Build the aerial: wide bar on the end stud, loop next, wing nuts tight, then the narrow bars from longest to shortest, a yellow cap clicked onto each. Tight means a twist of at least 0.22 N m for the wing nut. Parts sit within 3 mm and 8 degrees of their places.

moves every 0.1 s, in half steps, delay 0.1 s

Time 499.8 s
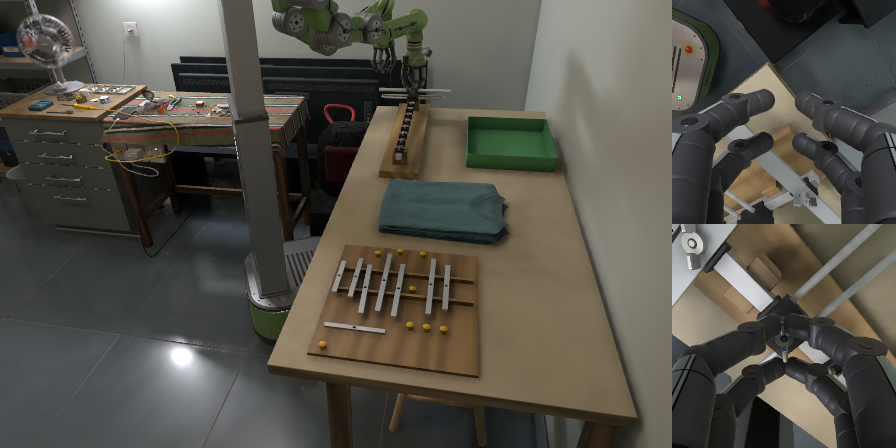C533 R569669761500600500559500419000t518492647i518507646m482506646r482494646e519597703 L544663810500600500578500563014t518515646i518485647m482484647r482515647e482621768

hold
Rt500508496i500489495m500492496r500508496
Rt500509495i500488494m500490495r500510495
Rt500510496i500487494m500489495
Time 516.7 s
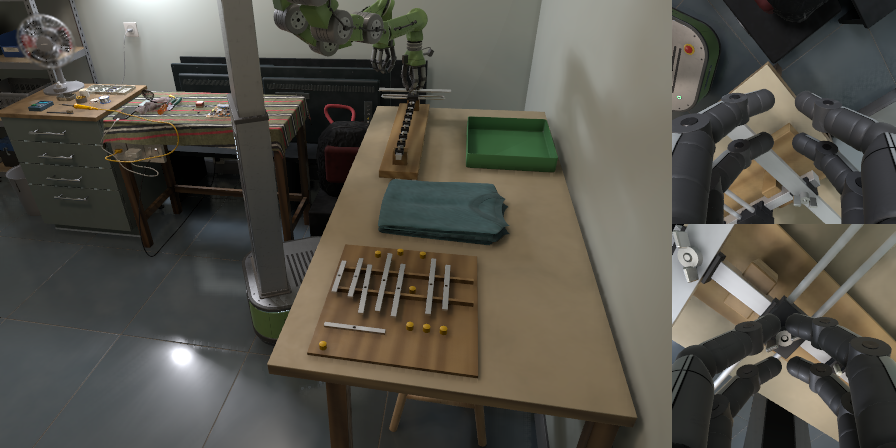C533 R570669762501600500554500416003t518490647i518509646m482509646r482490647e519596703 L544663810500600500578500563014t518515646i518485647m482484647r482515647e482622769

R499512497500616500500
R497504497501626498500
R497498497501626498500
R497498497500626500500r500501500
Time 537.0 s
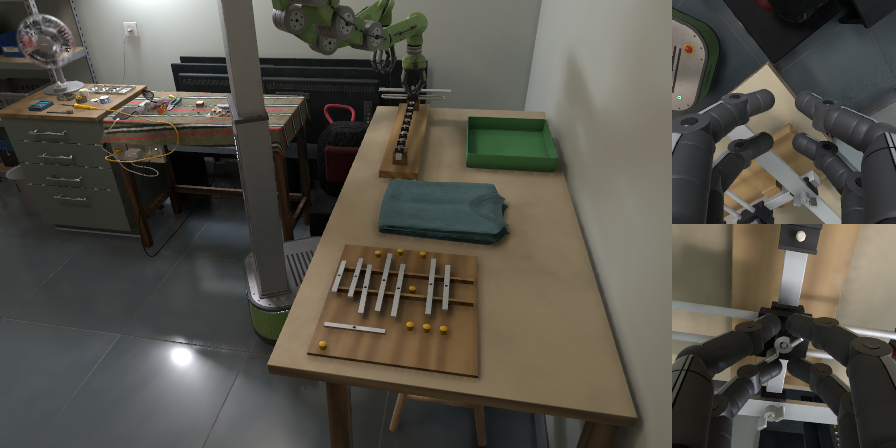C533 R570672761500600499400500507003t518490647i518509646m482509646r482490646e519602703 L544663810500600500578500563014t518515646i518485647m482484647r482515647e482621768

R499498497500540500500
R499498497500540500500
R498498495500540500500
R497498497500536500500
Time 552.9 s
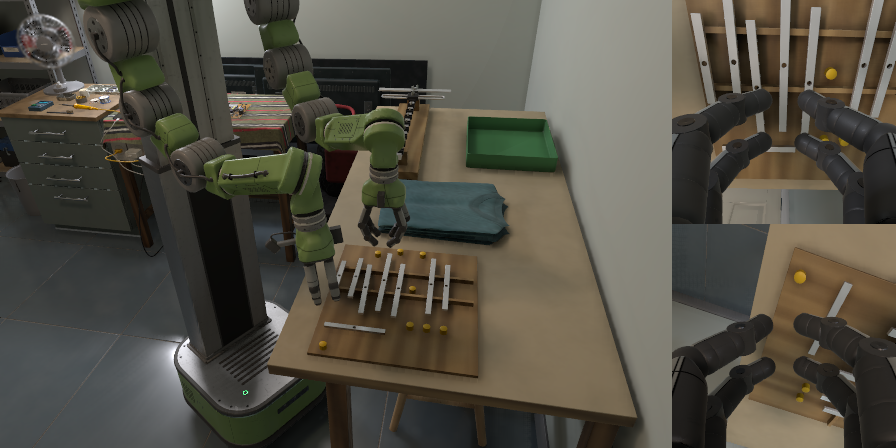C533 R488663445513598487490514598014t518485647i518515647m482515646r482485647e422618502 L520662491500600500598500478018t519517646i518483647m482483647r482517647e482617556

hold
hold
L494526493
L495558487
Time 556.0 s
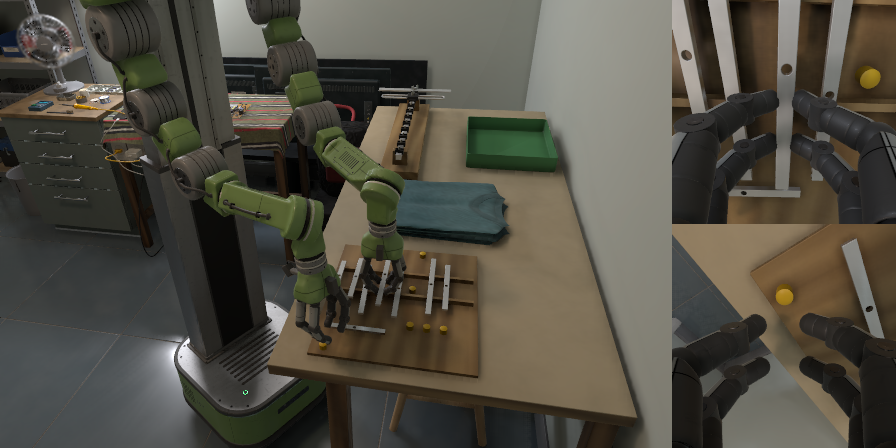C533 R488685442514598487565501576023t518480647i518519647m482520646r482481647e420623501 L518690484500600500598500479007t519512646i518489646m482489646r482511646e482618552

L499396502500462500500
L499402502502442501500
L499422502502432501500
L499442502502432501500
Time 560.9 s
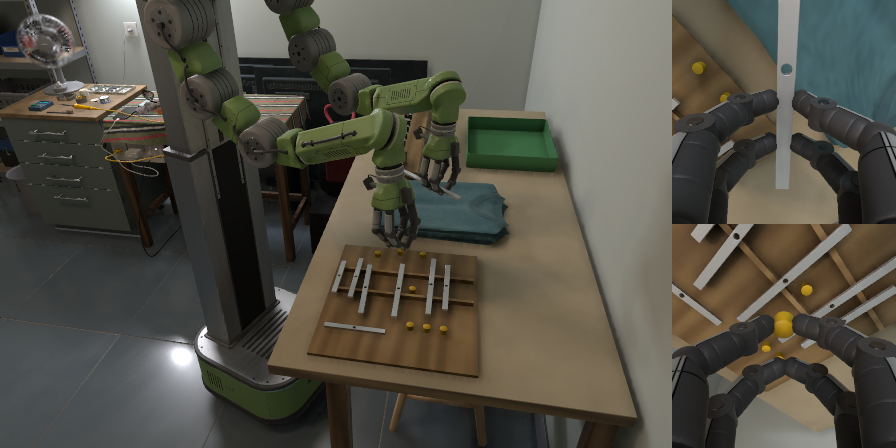C533 R532662491512598486577499564010t518487646i518513646m482506645r482495646e456619533 L562662551499600500577500564007t519512646i518489646m482489646r482512646e505615602

B483567576
B483568578
B483568579
Li500515494m500515494 B484567578
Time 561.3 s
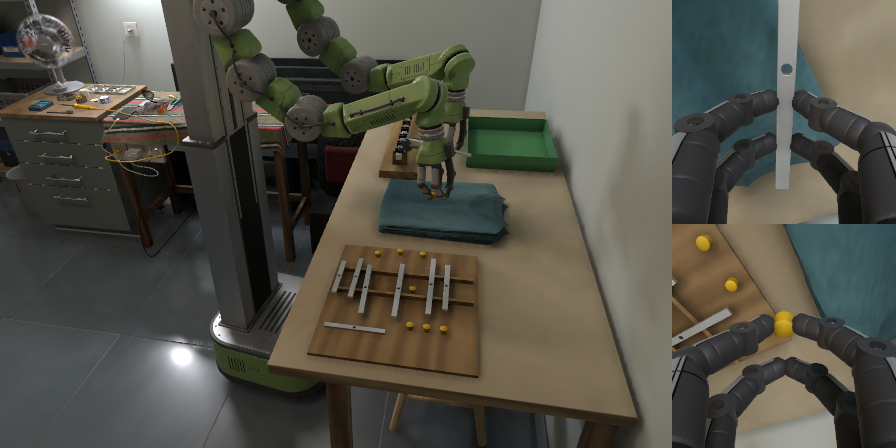C533 R561662545515598489562500579010t518487646i518513646m482506645r482495646e478619569 L578662609499600500561500579007t519512646i518489646m482489646r482512646e512616647

B484566576
B485563573
B485559568
B487555563
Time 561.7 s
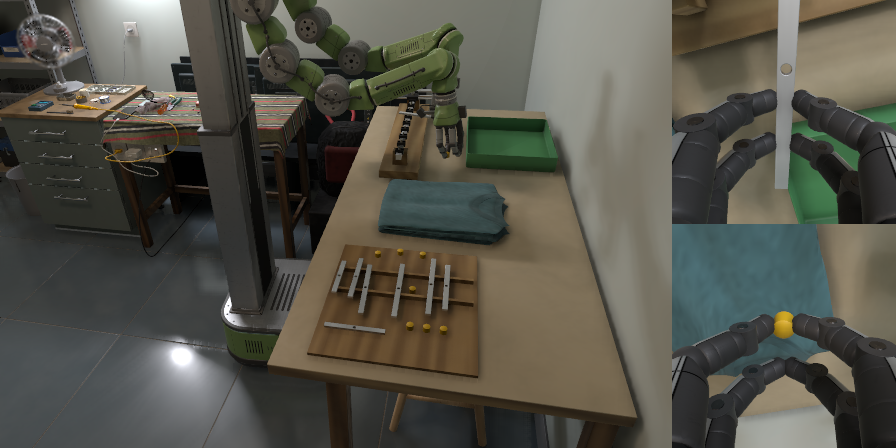C533 R578662597517598491545500589010t518487646i518513646m482506645r482495646e492619609 L581662663499600500545501589007t519512646i518489647m482488647r482511646e508615692

B489550557
B491543550
B492536542
B494530534
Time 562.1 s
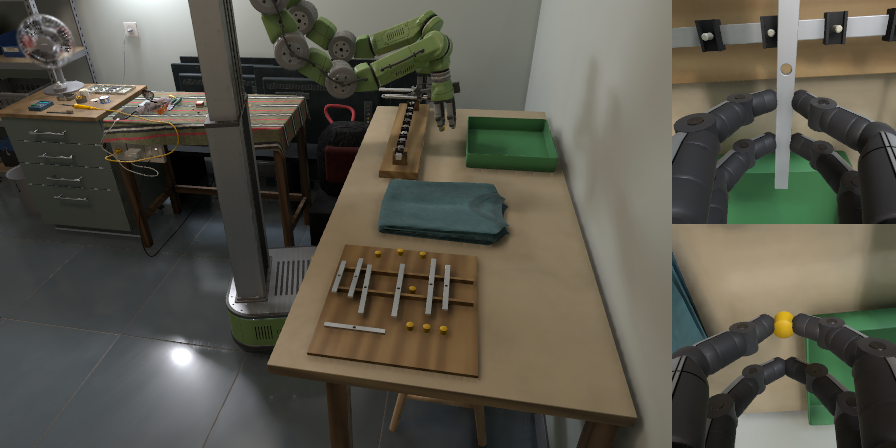C533 R583662651518598495527500596010t518487646i518513646m482506645r482495646e497619641 L574662717500600499527501596007t519512646i518489647m482488647r482511646e499615726

B496522524
B497513515
hold
hold
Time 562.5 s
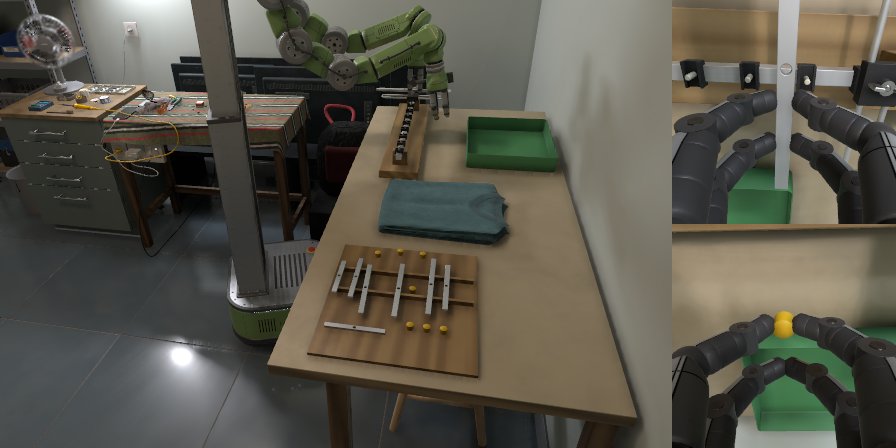C533 R582662672519598496520500598010t518487646i518513646m482506645r482495646e497619656 L568662738500600499520501598007t519512646i518489647m482488647r482511646e493615741

hold
R499500497502500501500
hold
hold
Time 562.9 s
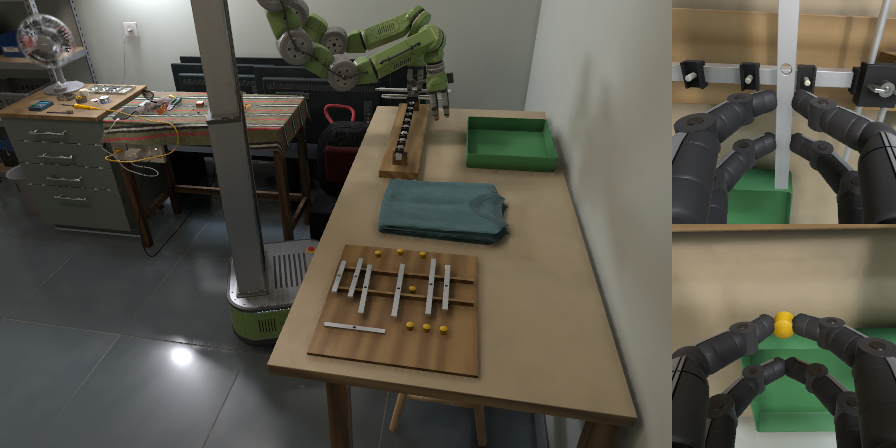C533 R583663671518598497520499598010t518487646i518513646m482506645r482495646e497619656 L568662737499600500519500598007t519512646i518489647m482488647r482511646e493615741

hold
R497496501
hold
Li500516493m500516493r500485493
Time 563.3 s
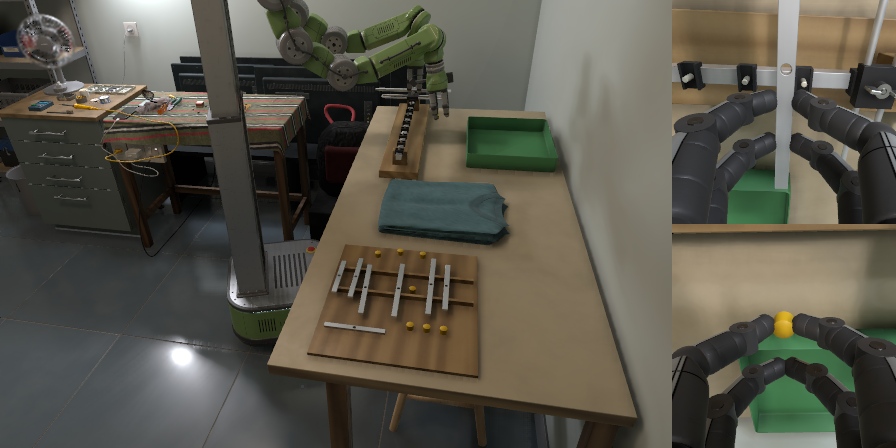C533 R582662672518598497520499598010t518487646i518513646m482506645r482495646e497619657 L568662738500600500519501598007t519512646i518489647m482488647r482511646e493615741

hold
L507512505
L523532512
L532544516501500503500
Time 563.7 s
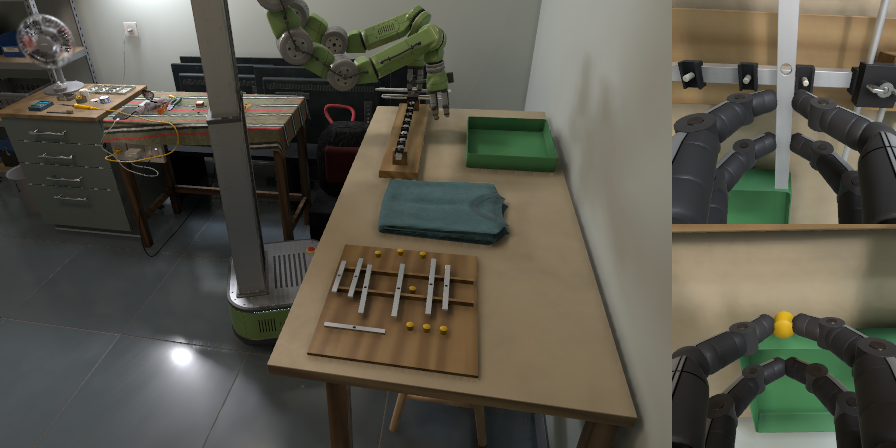C533 R583662672518598497520499598010t518487646i518513646m482506645r482495646e497618657 L569663738499600500519500598007t519512646i518489647m482488647r482511646e493615741

L536546517
L525532513
L511512505
hold
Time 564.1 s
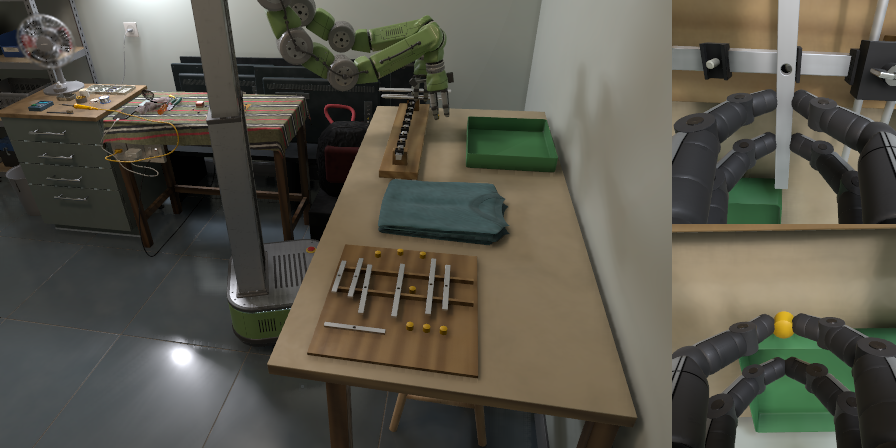C533 R583662672518598497520499598010t518487646i518513646m482506645r482495646e497618657 L575672741497600500519500598007t519512646i518489647m482488647r482511646e499611742

hold
L496498500
hold
L497502501
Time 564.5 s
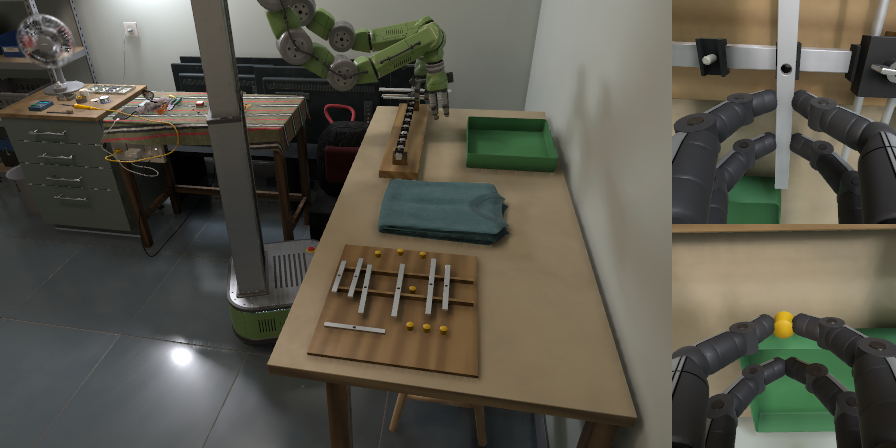C533 R582662672518598497520499598010t518487646i518513646m482506645r482495646e497619657 L576672741498600500519500598007t519512646i518489647m482488647r482511646e499611742

L497512501
L497522503
L497524501
L497520501
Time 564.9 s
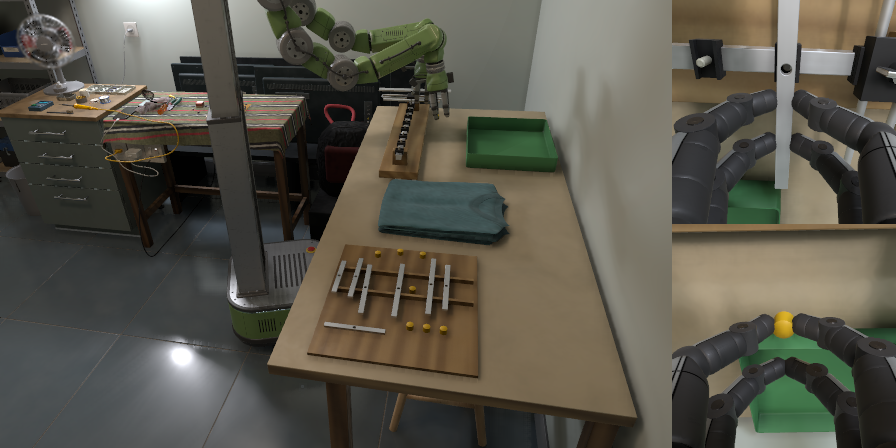C533 R583662672518598497520499598010t518487646i518513646m482506645r482495646e497618657 L576674741498600500519500598007t519512646i518489647m482488647r482511646e499611742

L497514501
L497506503
L497502501
hold
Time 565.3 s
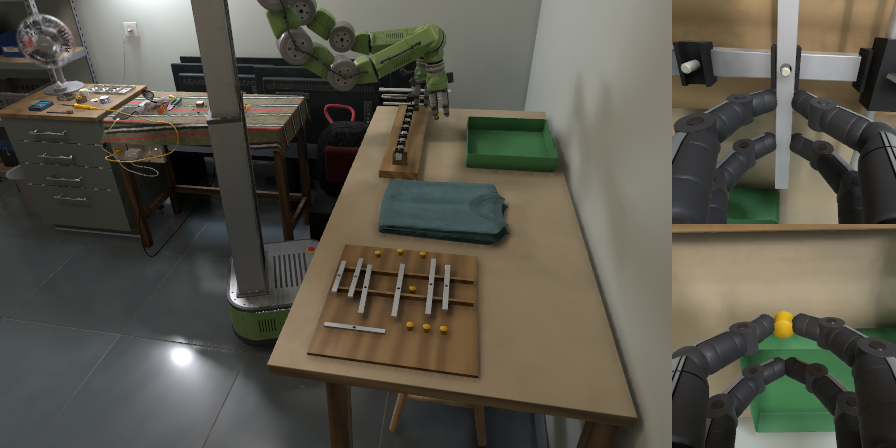C533 R583662672518598497520499598010t518487646i518513646m482506645r482495646e497619656 L576678741498600500519500598007t519511646i518489647m482488647r482511646e499612742

L497498501
hold
Lt500493497i500512495m500512495r500489496
Lt500498499i500504499m500504499r500497499
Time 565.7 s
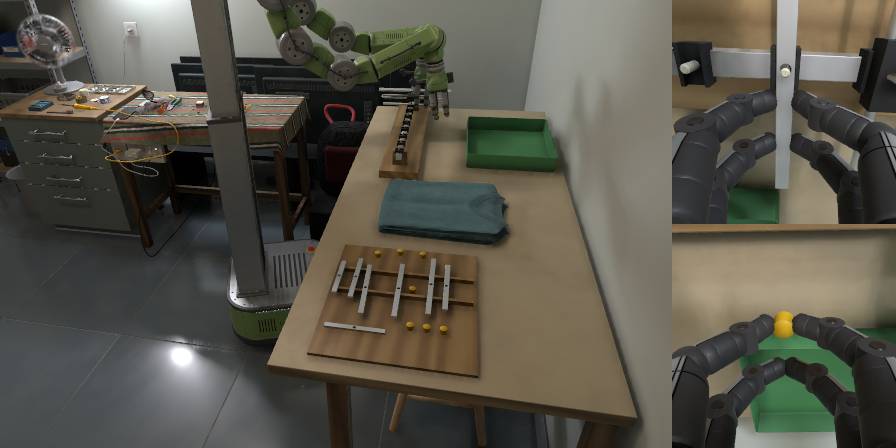C533 R582662672518598497520499598010t518487646i518513646m482506645r482495646e497618656 L576678741498600500519500598007t519511646i518489647m482488647r482511646e499612742

L497496501500502500500t500501500i500499500m500499500r500501500
L497494501t500501500i500499500m500498500r500501500
R497498507 L497488501t500502500i500498500m500498500r500501500
R491500531 L497468501t500503500m500498500r500502500
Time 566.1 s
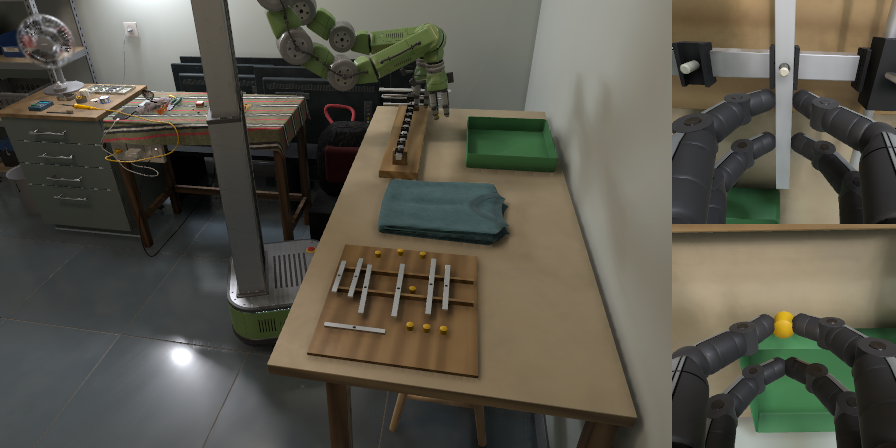C533 R583662672518598497520499598010t518487646i518513646m482506645r482495646e497618657 L576678741498600500520500598011t519513646i518486647m482486647r482513647e499611742

R486504564 L492448508500494500500i500498500m500498500
R480508600 L476438538500478500500t500501500i500497500m500497500r500503500
R475510624 L457446573500462500500
R471510637 L445462601500448500500t500501501
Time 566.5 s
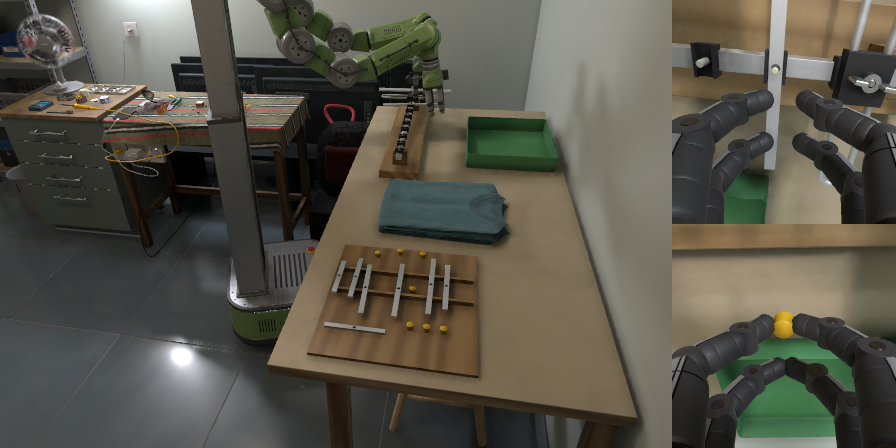C533 R580664687518598497520500598010t518487646i518513646m482506645r482495646e497618661 L573668746499600500510500599016t519515646i518484647m482484647r482515647e498613744

R472510640500502500500 L439478611500442500500
R474510641 L435484616502438501500
R473510638 L435486614502438501500
R473510634501500498500 L437488610500438500500
